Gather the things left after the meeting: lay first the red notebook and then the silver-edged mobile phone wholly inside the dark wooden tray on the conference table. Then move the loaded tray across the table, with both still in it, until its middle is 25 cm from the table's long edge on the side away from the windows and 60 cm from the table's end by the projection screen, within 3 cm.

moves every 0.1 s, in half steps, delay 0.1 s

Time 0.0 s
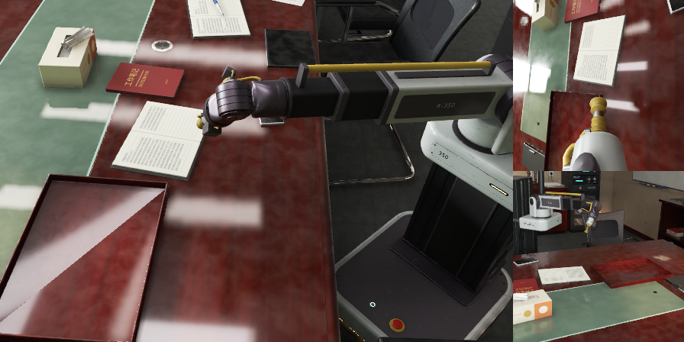C544 R479695487462576553593530523040e521661469

hold
R495504512
R487508530498500500500
R474516554493498504500
R465524575488494509500
R458528589484492512500
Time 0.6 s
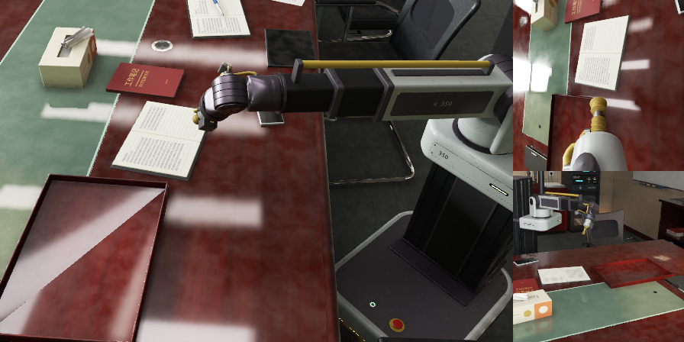C544 R476697495460577550592533523040e519662475

R455528594481492515500
R455528594482492517500
R455528594484492516500
R457528593485492516500
R455528594486492518500
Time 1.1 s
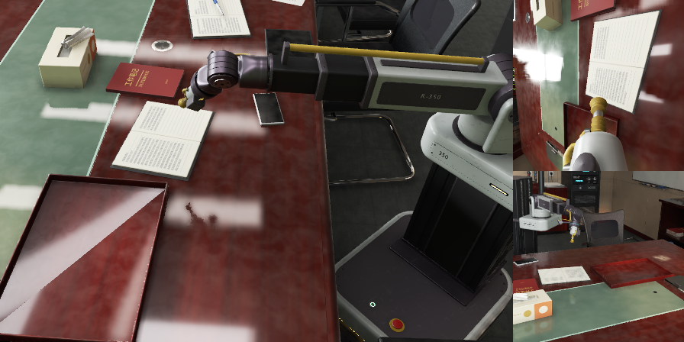C544 R464705520447578534585548523040e515668501

R457528593488492517500
R455530594490494517500
R455528594490494517500
R455530594492494518500
R457528593494496516500
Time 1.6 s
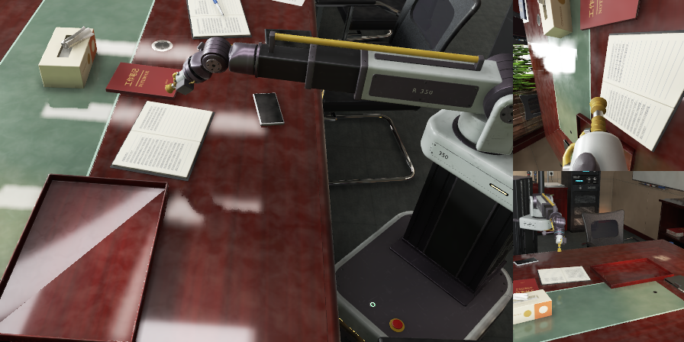C544 R452713544433571522574563522040e510677528

R457528591495498514500
R455528592500498510500
R457530591505500505500
R456532596507502502500
R457532593506504500500
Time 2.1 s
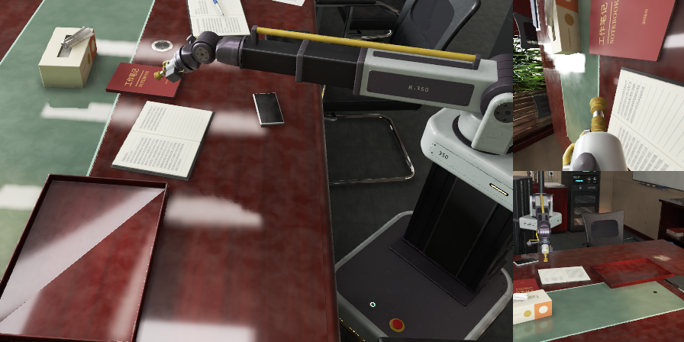C544 R441721569427565521568570523040e501686550

R457534591508504500500
R458536589508504498500
R458538587508504498500
R461538584506504499500
R469532565504502501500
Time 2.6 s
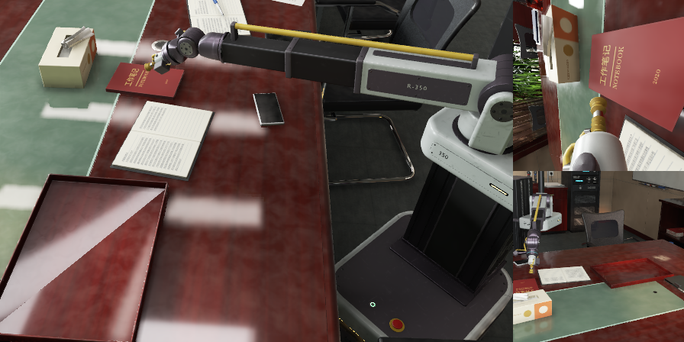C544 R430730593428564527569568525040e489695569

R477524549504502501500
R488512526
R496504509
R500500502
hold
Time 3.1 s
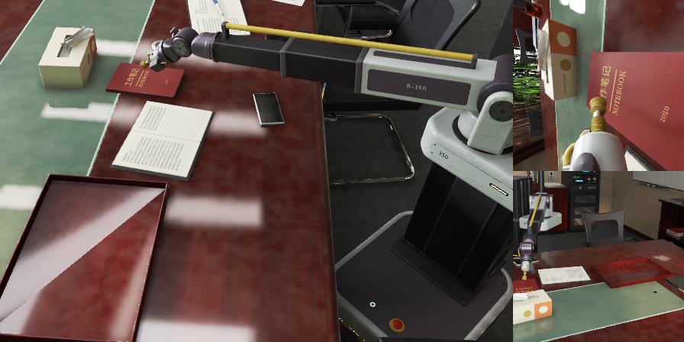C544 R425734601428563529569567526040e483701578

R500498500500500500460
R500504500496500491500
R500512500490500476500
R500516502487500466500
R502518501484500463500
R502518501484500463500
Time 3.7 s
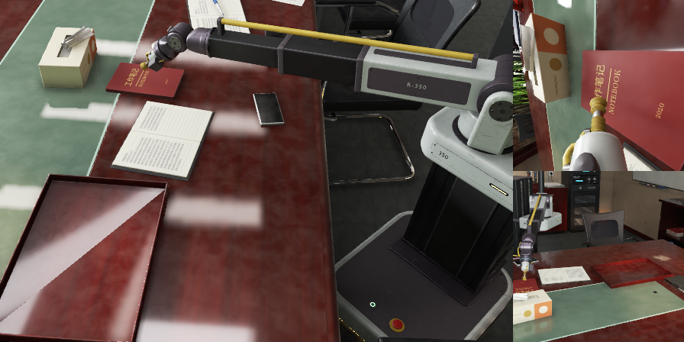C544 R426736602438574526578558522000e479698580

R500518502484500463500
R500518502484500463500
R500518500484500463500
R502518500484500463500
R502518500484500463500
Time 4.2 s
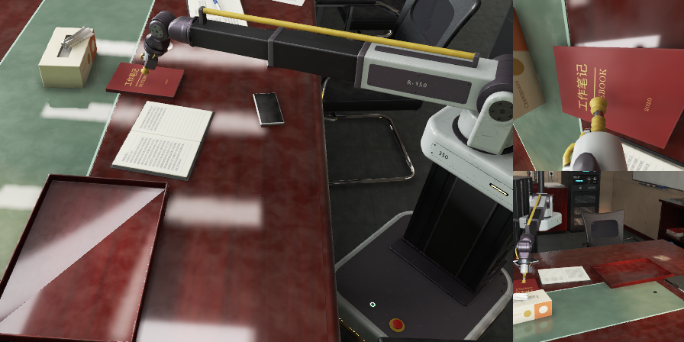C544 R426741602466593514593532516000e465694586

R500520502484500463500
R500520502486500462500
R500520500489500472500
R500524500494500483500
R502522500
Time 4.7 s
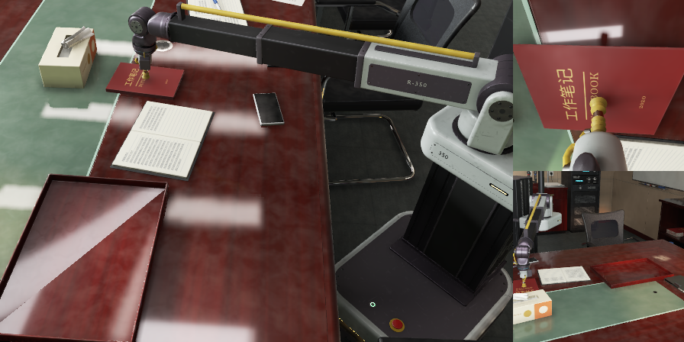C544 R426746602497600501599503514000e451696592

R500512500500500498500
hold
hold
R500500500
R500488500
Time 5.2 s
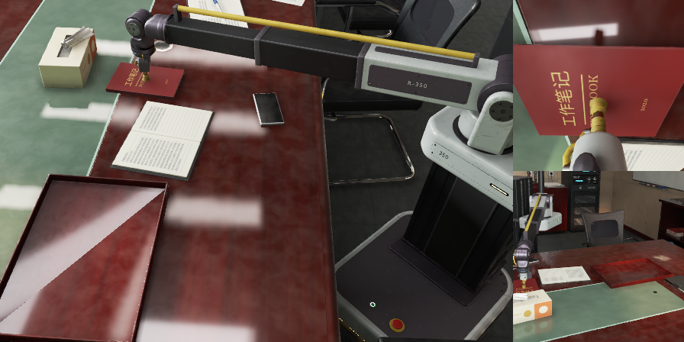C544 R426748602500600500599500514000e449698593

R500468500
R500446500
R500440500
R500446500
R500464500
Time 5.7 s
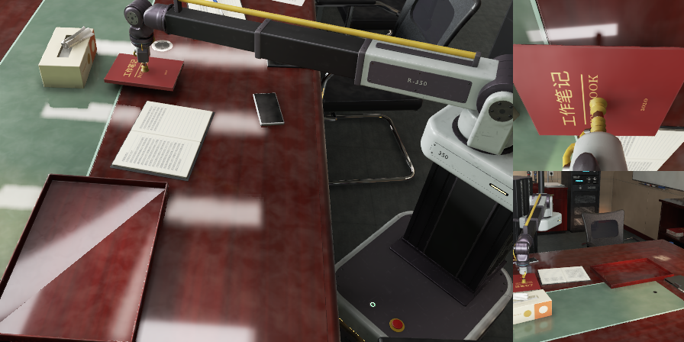C544 R426738602500600500599500514000e449690593

R500484500
hold
hold
R500496477
R498492451
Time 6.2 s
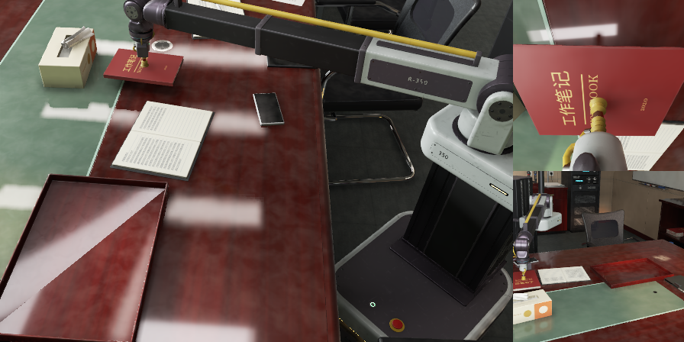C544 R426735602500600500599500514000e449686593

R497490420
R496490400500498500500
R495490388
R495490388500498500500
R495494388
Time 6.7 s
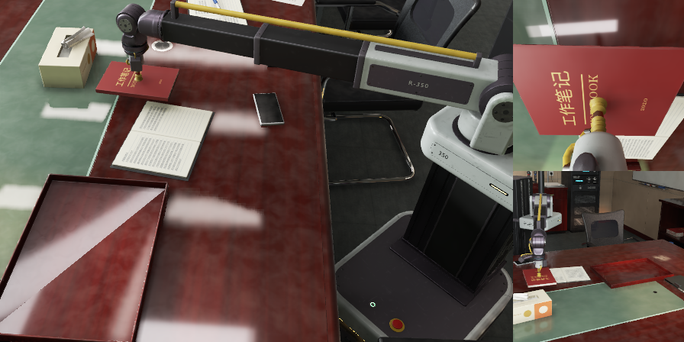C544 R425733578500600500599500515000e449684574

R495498388498498500500
R494498386498496500500
R495498388
R497498387500498500500
R497498389500498500500
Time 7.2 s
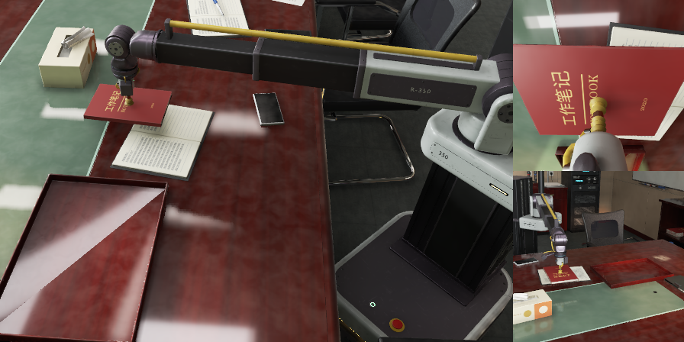C544 R424733549500600500599500517000e448684547

R494498386
R495498388500498500500
R495498390500498500500
R494498386500496500500
R494498386
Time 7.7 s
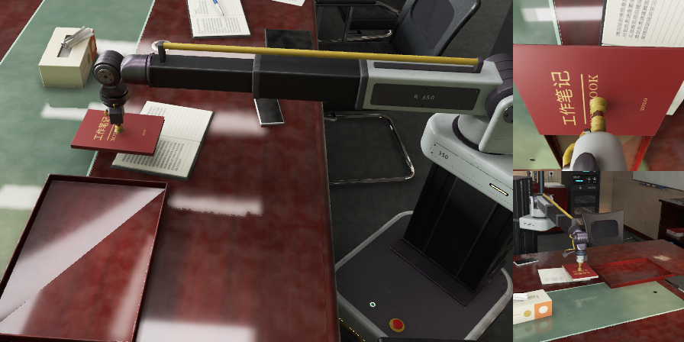C544 R422733519500600500598500519000e447684521

R495498388
R495498388498498500500
R495500390
R495506390500496500500
R495510388
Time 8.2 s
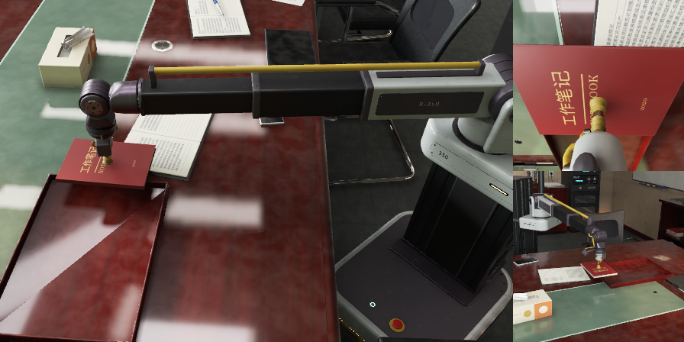C544 R421734490500600500598500521000e446684495

R494512394
R497514404
R498512424
R498510449
R498504476
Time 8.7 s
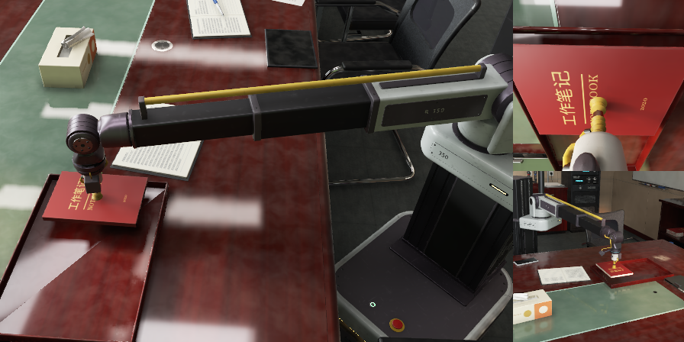C544 R420737466500600500598500522000e444687471

hold
R502498500
hold
hold
hold
R500512500
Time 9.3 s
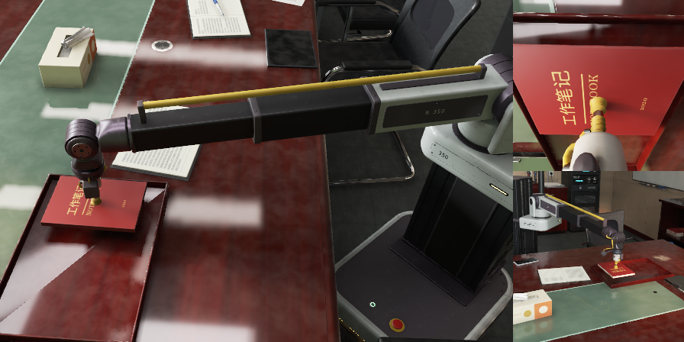C544 R420738464500600500598500522000e444688468

R500526500
R500534500
R500532500
R500526500
R500520500
